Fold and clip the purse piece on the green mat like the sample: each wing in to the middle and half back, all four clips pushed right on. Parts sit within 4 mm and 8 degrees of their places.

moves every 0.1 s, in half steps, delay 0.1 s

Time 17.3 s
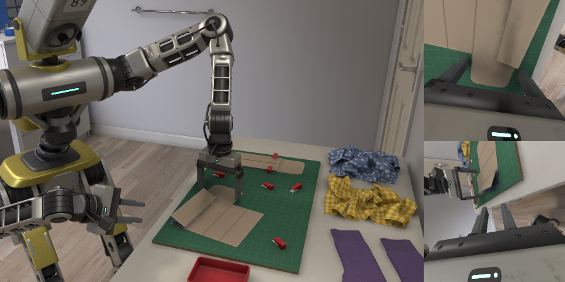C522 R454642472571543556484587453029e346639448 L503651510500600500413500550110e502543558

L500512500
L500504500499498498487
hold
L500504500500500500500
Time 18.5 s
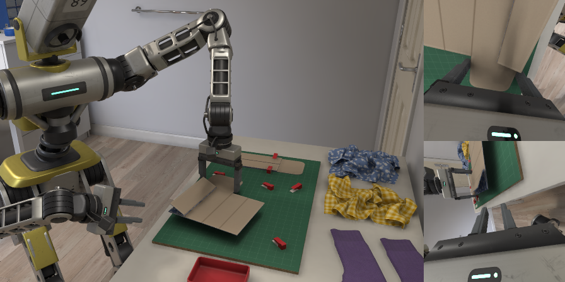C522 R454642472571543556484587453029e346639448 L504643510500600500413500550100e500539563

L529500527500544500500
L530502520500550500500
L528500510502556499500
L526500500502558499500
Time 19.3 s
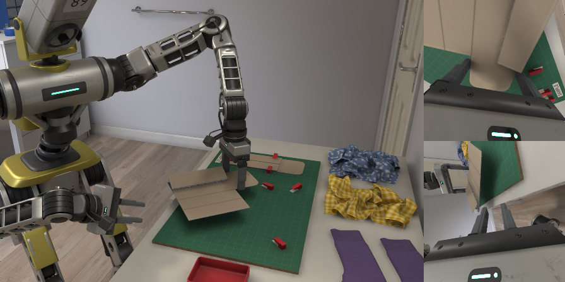C522 R454642472571543556484587453029e346639448 L514641512500600500475500597100e502545568

L502500458500558500500
L497500458500554500500
L495500459498548501500
L494500466498542501500
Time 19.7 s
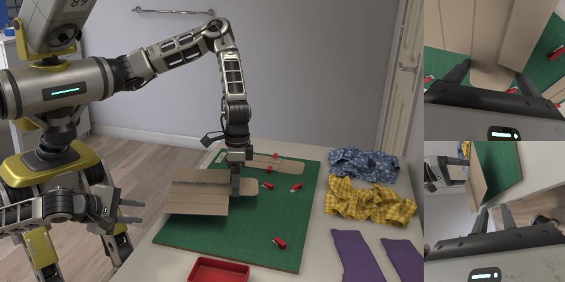C522 R454642472571543556484587453029e346639448 L515642504500600501511499599100e503546562

L496500480500524500500
L497500493499508498500
hold
hold
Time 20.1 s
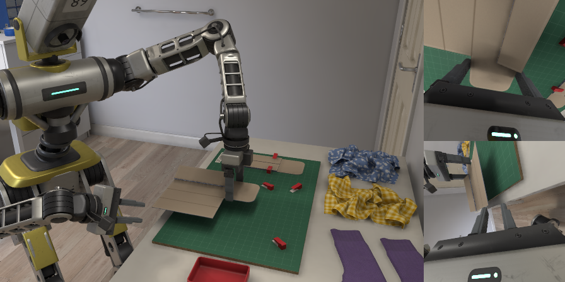C522 R454642472571543556484587453029e346639448 L514642499500600500531500595100e503546558

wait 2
L503500501
hold
L501500502
hold
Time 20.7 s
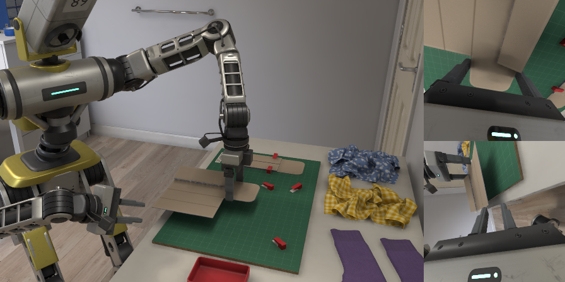C522 R454642472571543556484587453029e346639448 L514642500501600500530500595100e503546559

hold
hold
R538500532 L499500498501502502500
R570500557498498501500
R561498550 L502500499
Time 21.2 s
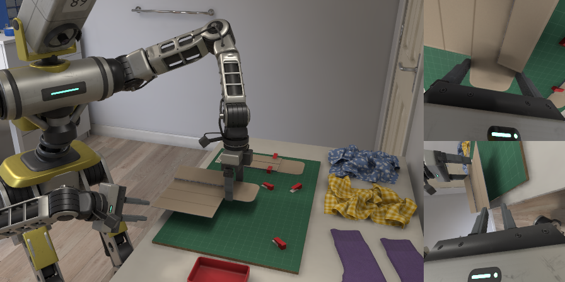C522 R461642478570544556485587452029e354640450 L514642499500600500531500595100e503546558

R530500524 L500504500
R510502509 L499520498
R504504505 L500542500
L501550502
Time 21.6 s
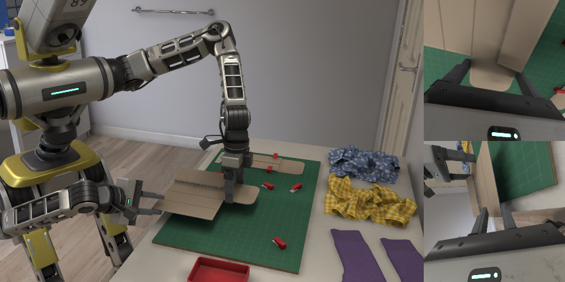C522 R465642482570544556484586452029e358640451 L514644499500600500531500595100e503547557

R500502504 L500546500
L500534500
R501502502500500500472 L500522500
L500510500
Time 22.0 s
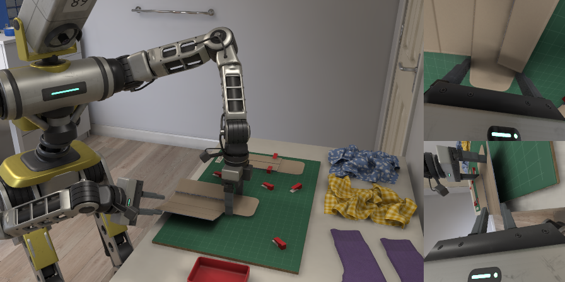C522 R465642482570544556484586452029e358640452 L514653499500600500531500595100e505551554

hold
hold
R501498502
R503486512
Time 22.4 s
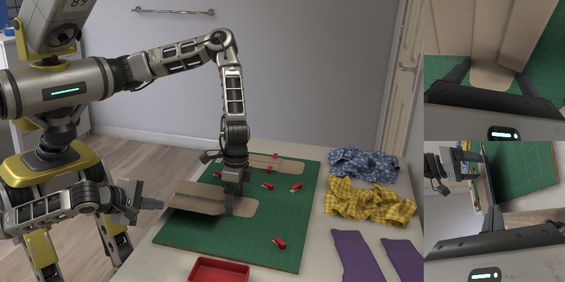C522 R465642482570544556484586452000e358640452 L514654499500600500531500595100e505552553

R507474521
R511472530
R512476534
R512484538
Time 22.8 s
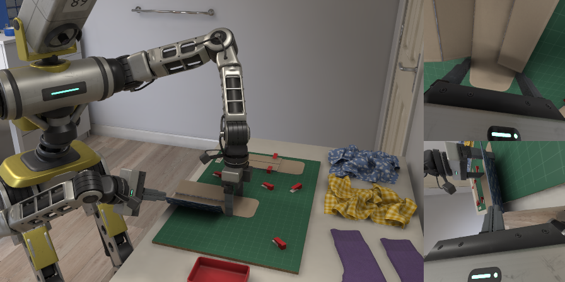C522 R467637488570544556484586452000e362640453 L514654499500600500531500595100e505552553

R513492540
R514502542
R513508540
R511516537
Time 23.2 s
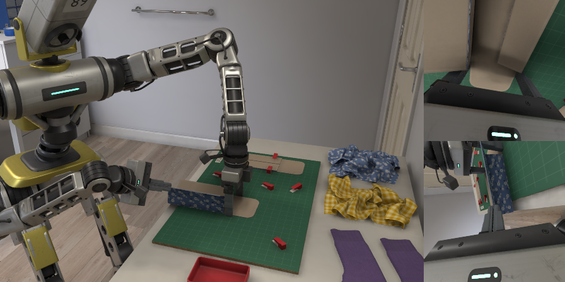C522 R470636496570544556484586452000e365641456 L514654499500600500532500595100e505552553

R510524533 L500502500500500500510
R508530529
R506534524 L501496502
R505538517 L501472502
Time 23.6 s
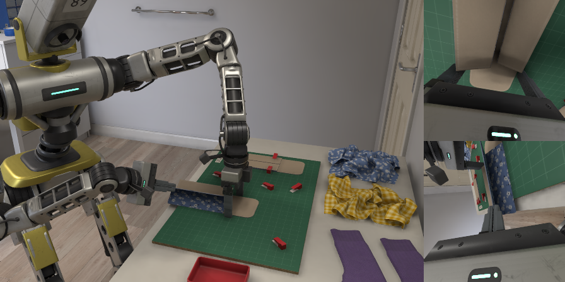C522 R471641502570544556484586452000e366643461 L514654499500600500532500595110e505552553

R505538511 L500450500
R502524506 L499460498
L499484498
hold
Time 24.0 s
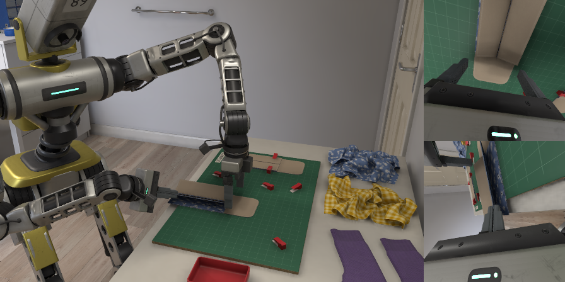C522 R472648505570544556484586452000e365644464 L514647499500600500532500595110e504548556

hold
L500488500500480500494
L500478500500456500485
L496480500500442500500
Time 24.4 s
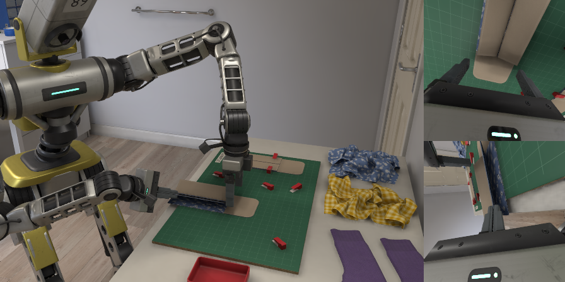C522 R472648505570544556484586452000e365644464 L514645499500600500522500598095e504548556

L494488501500436500492
L494492501500434500500
L494492501500432500491e494488496
L491494499501432502500e495488493
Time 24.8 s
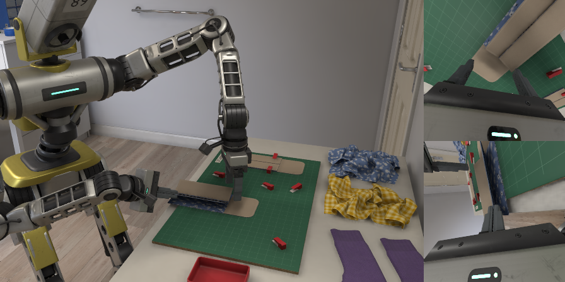C522 R472648505570544556484586452000e365644464 L512642499500600500469500595078e502543556

Re497502508 L489496500501434502492e494486492
L488496498500434500500e497492497
L489498500502432499491e500500504
R500500500 L489498500502432499500e497496499
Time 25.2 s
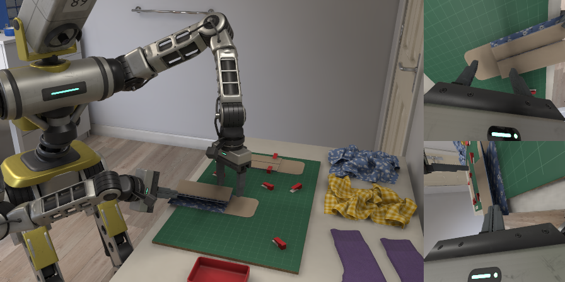C522 R472648504570544556484586452000e365644465 L510641499499600500432500573061e501541555

L487498501500432500492e497494499
L488498498500432500500e497494499
L489500500500432500491e502504506
L489500500500434500500e502502504
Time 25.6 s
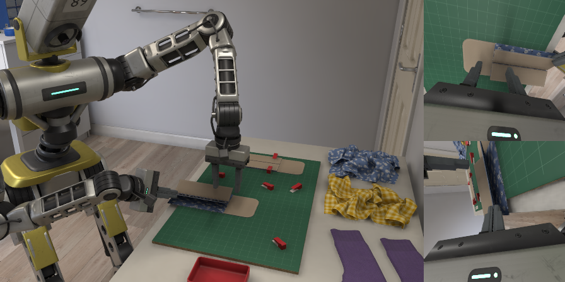C522 R472648504570544556484586452000e365644465 L508641499499600500403499526044e501541555

L489498500500434500492e499498503
L489500500500432500500e497496499
L489500500500432500500e502506506
L489500500500432500500e502502504
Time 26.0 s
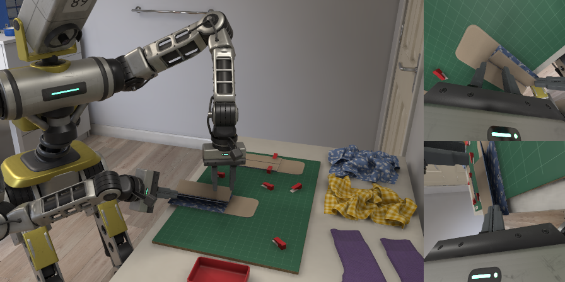C522 R472648504570544556484586452000e365644465 L505641499499600500403500477036e501541556

L487502501502432499500e498494494
L489502500502432499500e498496496
L489502500500432500497e501504502
L489504500500432500500e499500498
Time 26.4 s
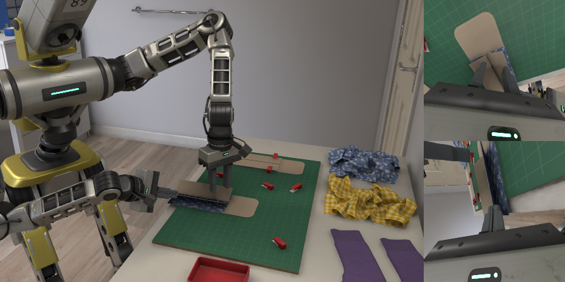C522 R472648504570544556484586452000e365644465 L503641499500600500422500438034e501540555

L491506499500434500500e501502497
L493510499500438500500e506510499
L496514500500444500500e505508496
L498510501500466500500
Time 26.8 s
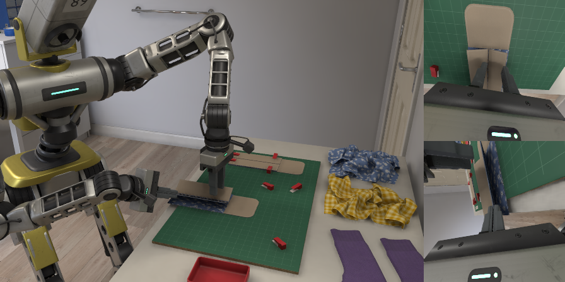C522 R472647504570544556484586452000e365644465 L501643499500600500459500409033e501542555

L500504500500488500500
L500500500500498500500
hold
L500502500
L498512501
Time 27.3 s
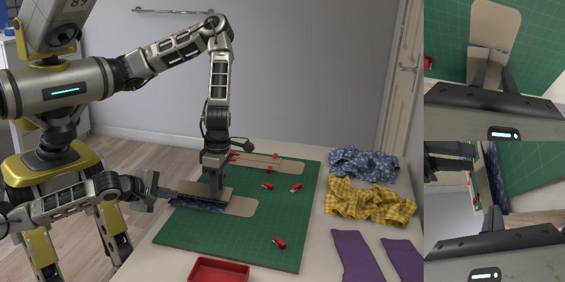C522 R472648504570544556484586452000e365644465 L501643499500600500469500405033e501542554

R500500500500500500513 L499522503
L501516502
L500506500499500498500
hold
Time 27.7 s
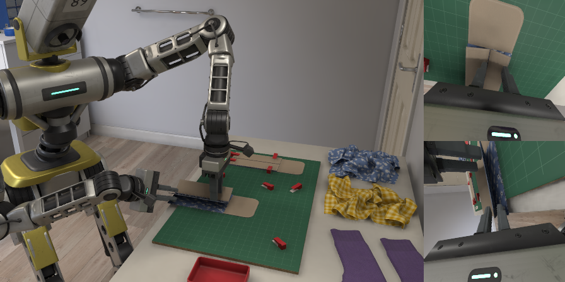C522 R472648504570544556484586452013e365644465 L501646500500600500468500405033e502543553

R497498499
R486492488
R473484479 L500502500
R467474473 L498516496
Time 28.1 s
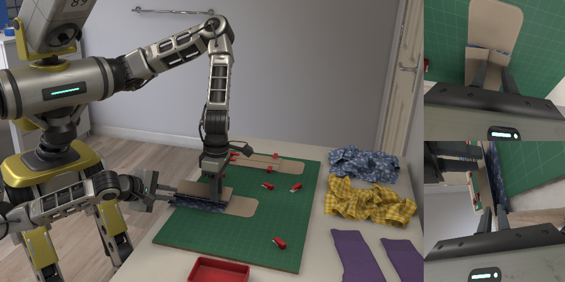C522 R471647504570544556484586452013e364644464 L501647499500600500468500405033e502543553

R467468475 L497530493
R480478483 L499530492504500498500e505518476
L498522496507500497500e505522476
R500500500 L499518498512500497500e503518477
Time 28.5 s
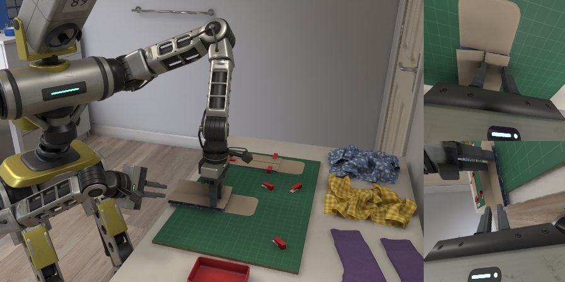C522 R465641498570544556484586452013e359643460 L501652498501600502468502405033e503546548

L500516500512500497500e502516475
L500524500
L501530502504500498500
L501532502
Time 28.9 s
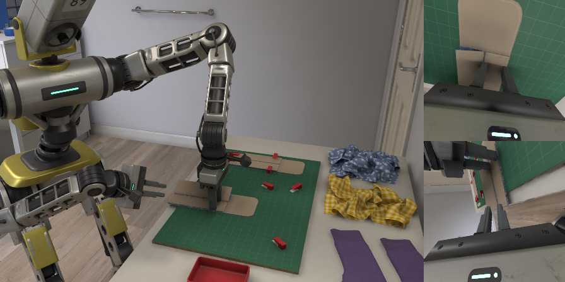C522 R465641499570544556485586452013e359643460 L500652498503600507468508405031e503548546

hold
hold
L502532504501500502500
L501532502491500504500
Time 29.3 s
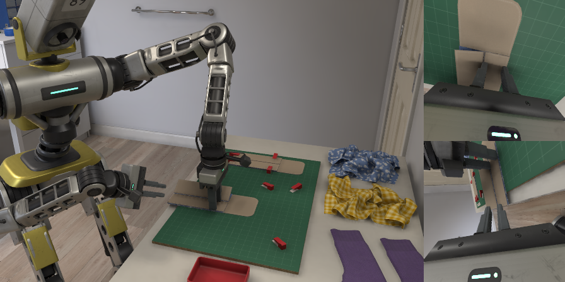C522 R464641499570544556485586452013e359643460 L500653498503600507468507405031e503548546

L501532502482500508500
L502528504476500510500e510518544
L502526504475500508500e508518544
L502526504483500507500e506518530
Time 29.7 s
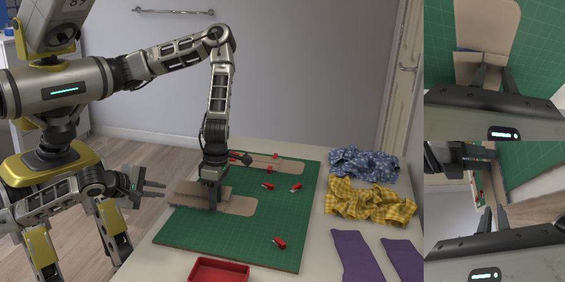C522 R464641499570544556485586452013e359643460 L500652498498600493468492406033e504549556

L502528504491500504500e504516509
hold
hold
hold
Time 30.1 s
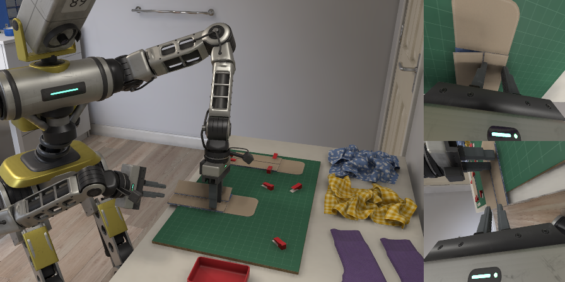C522 R465641499570544556485586452013e359644460 L500652498497599487468487406032e504549558

hold
R504502498
R506504499
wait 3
R502480504488492492506 L502496504499500503500
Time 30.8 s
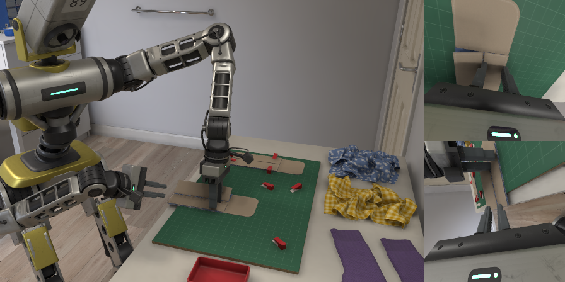C522 R465642499570544556485586452013e360644460 L500652498497599487468487406032e504549558

R505464511476482484515 L502464506499502503500
R512468528463474479500 L501444506497518497500
R517486540457470477509 L497446514496536495500
R524500546455470476500 L498466525497552493500
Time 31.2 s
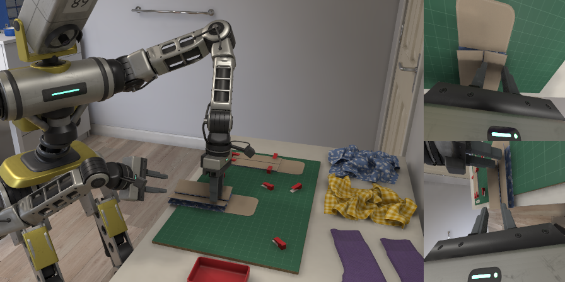C522 R466636502568546557499578438028e365642456 L501646499496599488464487408033e503547562

R528506545454468474509 L498482531496562491500
R528506545453468472500 L496490537495568489500
R525508544454468474503 L497494538494568492500
R525510544454468474500 L497498538492568492500
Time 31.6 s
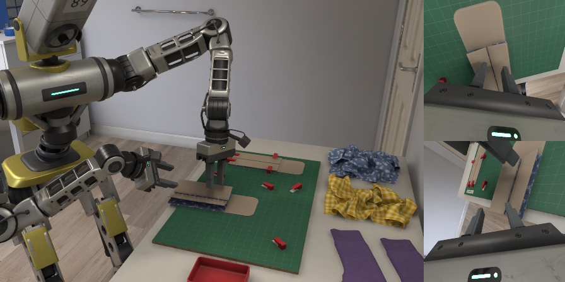C522 R472637511565553555529550418046e376637454 L500640505497599486428488432033e501547573

R527510543454468474500 L496500537492568492500e491538569
R527512543454468474500 L496500537492568492500
R523512538457470477500 L496500537491566495500
R514508522474482485500 L495502539490566498500
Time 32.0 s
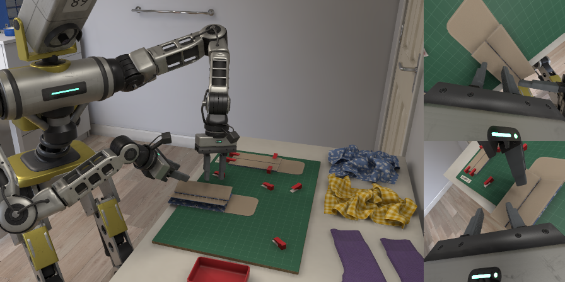C522 R478639522563559551558509419049e390630454 L499640514494598482402491482033e498557591

L495502539490568498500
L492502538488568498500
L492502538489568500497
L493502540490568502500e463602535
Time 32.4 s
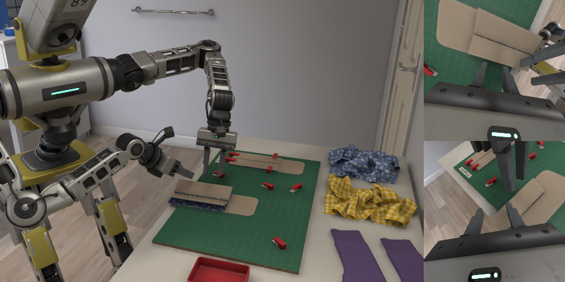C522 R479640523563560549562500421049e391629454 L498640522485597479405492531031e491578605

L493502540490568502500e470564522
L492502543491568504500
L492500543492568506500
L492500543492568508500
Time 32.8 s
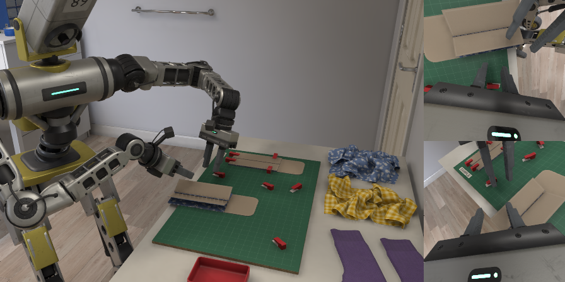C522 R479640524563560549562500421049e391629454 L496640530475595481428494569030e486588608

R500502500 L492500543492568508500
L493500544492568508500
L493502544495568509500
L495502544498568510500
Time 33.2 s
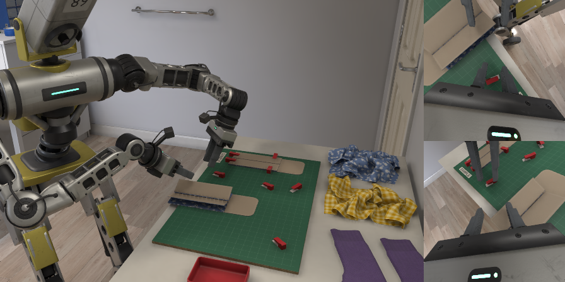C522 R479640524563560549562500421049e390629454 L495640540461592493476497597030e485590609

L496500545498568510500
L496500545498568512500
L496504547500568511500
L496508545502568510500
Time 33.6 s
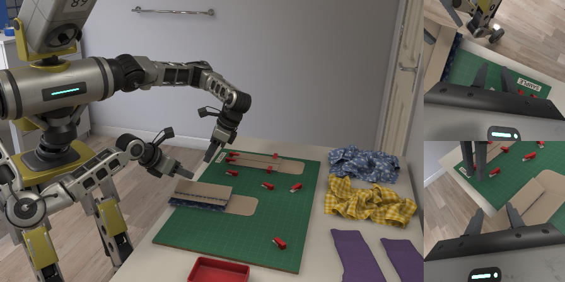C522 R479640524563560549562500421049e390629454 L494640550455589513525498597030e487585607

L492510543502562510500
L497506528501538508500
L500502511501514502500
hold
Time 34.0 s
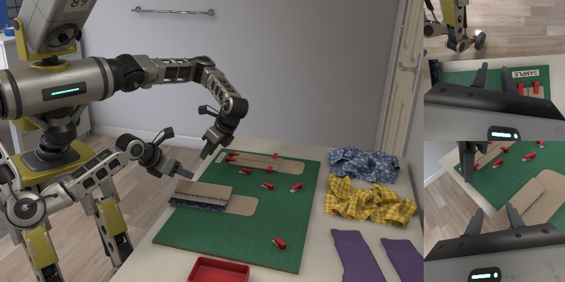C522 R479640524563560549562500421049e390629454 L493642557458586529557500582030e489582606

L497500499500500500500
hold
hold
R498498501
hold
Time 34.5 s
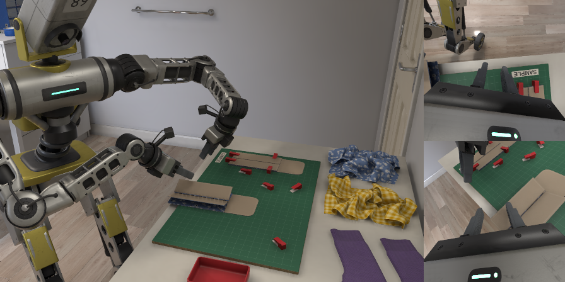C522 R479640524563560549562500421049e390629454 L492642557458586530558500581030e489582606

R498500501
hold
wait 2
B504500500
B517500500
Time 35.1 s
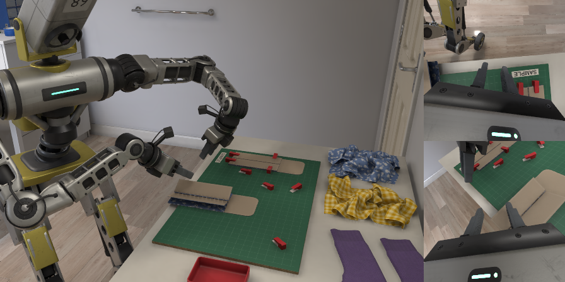C522 R479640524563560549562500421049e390629454 L492642557458586530558500581030e489582606

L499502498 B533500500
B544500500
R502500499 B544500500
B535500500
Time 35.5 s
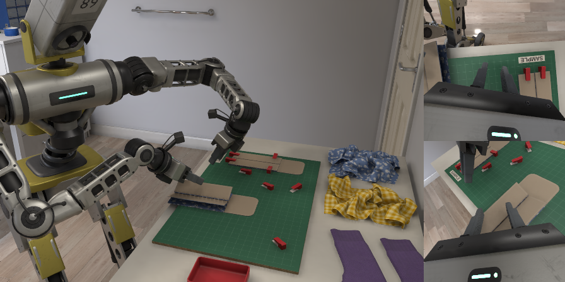C522 R488640513563560549562500421049e398629445 L502642546458586530558500581030e497582598

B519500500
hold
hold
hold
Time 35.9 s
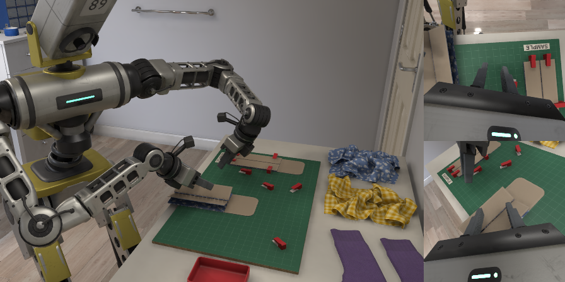C522 R493640508563560549562500421049e405629438 L507642541458586530558500581030e503582590

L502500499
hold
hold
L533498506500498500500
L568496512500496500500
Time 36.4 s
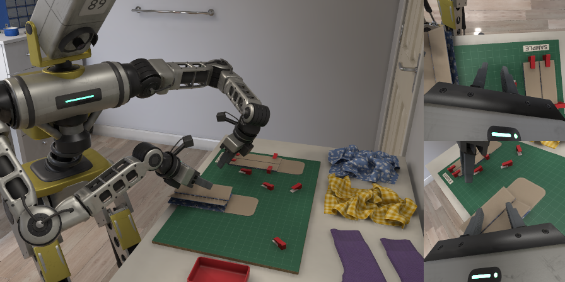C522 R493640508563560549562500421049e405629438 L507642541458586530558500581030e504581590

L590496516500494500500
L593502519500492500500
L571514519
L542524517499498498500
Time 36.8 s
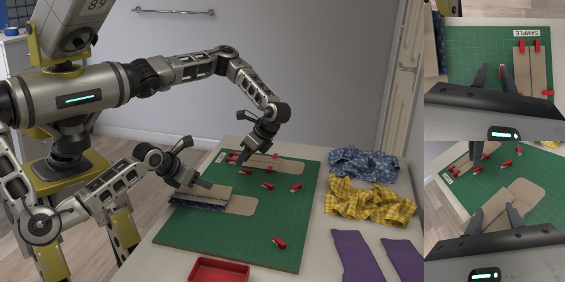C522 R493640508563560549562500421049e405629438 L523642544456585528554500584030e509567583

L517520510
hold
hold
hold
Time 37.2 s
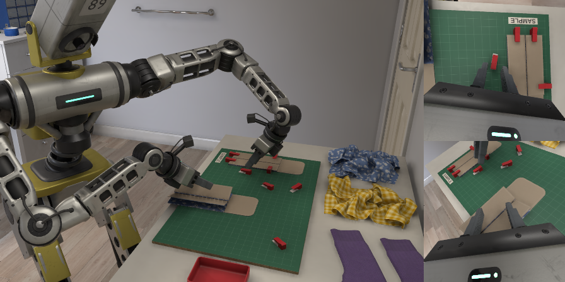C522 R493640508563560549562500421049e405629438 L529645547457586527554500584030e511564580

L488518507500498500500
L480534513501496502500
L483534512
L492520506500498500500
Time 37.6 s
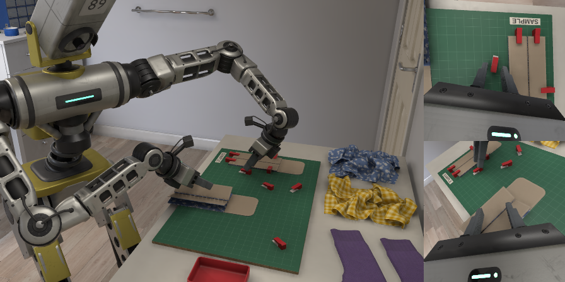C522 R493640508563560549562500421049e405629438 L527649548456586527552500585030e510566581

L496510502
hold
hold
hold
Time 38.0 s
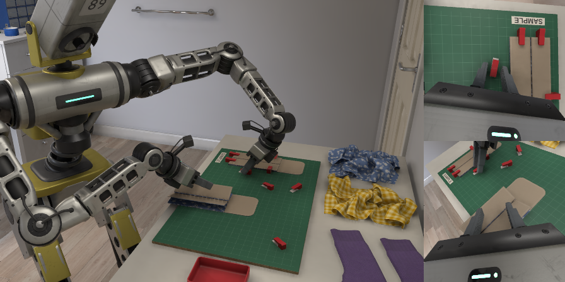C522 R493640508563560549562500421049e405629438 L526652549456586527552500586030e510566581

L500498500500500500470
hold
L500500500
hold
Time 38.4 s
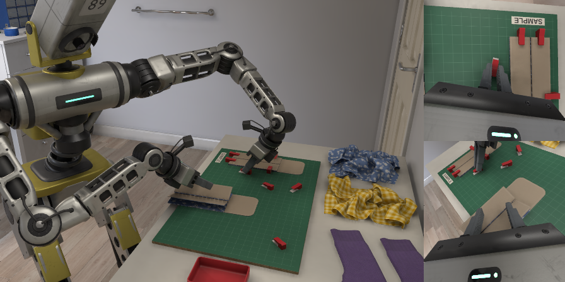C522 R493640508563560549562500421049e405629438 L526651549456586527552500586012e510566581

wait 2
R515500459500506500500 L497474493498486496500e477542538
R529500416500510500500 L492450482497472493500
R537498388498514501500 L483452466495456489500
R540498381499514503500 L476468454496444486500
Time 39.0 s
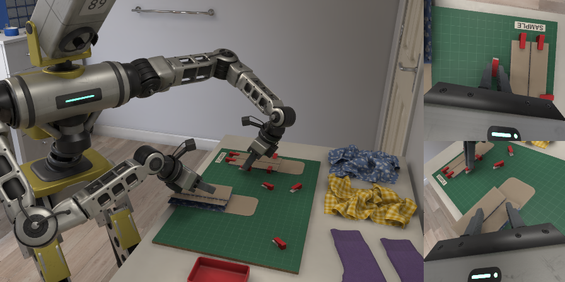C522 R497640497565560546558500419049e403627432 L525645546456588519539500592012e503581590

R540498376499516503500 L471482447498438486500e466556523
R540500376498516501500 L471492443500438485500
R541500378498516501500 L470496441501438487500
R540500381500516500500 L472498440501438487500
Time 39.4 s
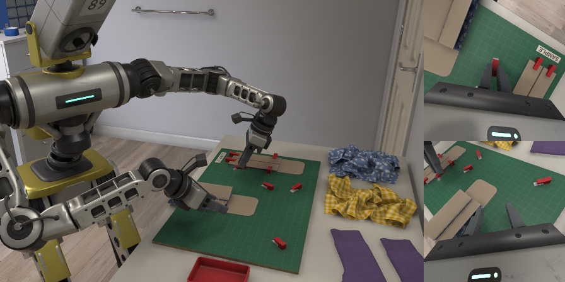C522 R506640471569562538548500412049e402621424 L519641534462593499496499600012e497591594

R533502394500514500500 L473500442502436488500
R527504415498510501500 L474500444502436490500
R517502454498506501500 L472500445503436492500
R506500484 L471500443504436494500
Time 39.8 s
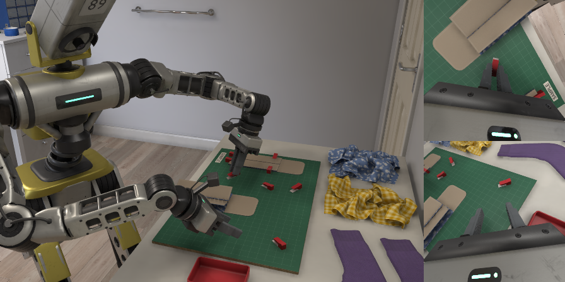C522 R512640451572562532541500409049e403618421 L514641523473595487457500590012e496594594

R500500500 L471500443503436497500e511502489
L472500445501436497500
L472500445500436500500
L472500445500436500500
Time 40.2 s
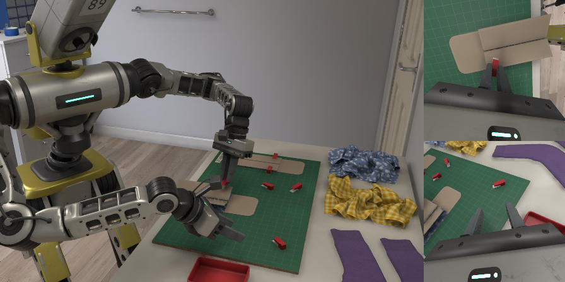C522 R513640450572562531540500408049e403617421 L508641511484597479421500561012e498594592

L475498447498442501500e535458476
L478498455496446502500e522498475
L484502452494446502500
L491506439492442501500
